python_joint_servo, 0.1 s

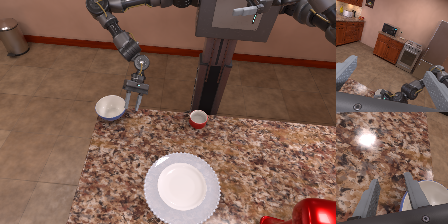R joints 65 78 -106 127 -10 -56 -109, 471 -446 116, 70 -14 -70, 26 -86 44, 41. L joints 94 16 -48 131 -56 -29 -46, 403 -104 609, 31 -95 -7, -94 -32 12, 110. Torso joints 910. Camera 1175 -253 956, -64 -2 -77, -8 100 4
right.servo_j([1.140, 1.360, -1.842, 2.208, -0.172, -0.974, -1.907])
right.gripper.move(0.041)
left.servo_j([1.639, 0.274, -0.841, 2.289, -0.983, -0.498, -0.805])
left.gripper.move(0.110)
torso.move(0.910)

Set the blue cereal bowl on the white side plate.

right.servo_j([1.109, 1.477, -1.842, 2.273, -0.155, -0.916, -1.798])
left.servo_j([1.639, 0.275, -0.841, 2.289, -0.983, -0.498, -0.804])
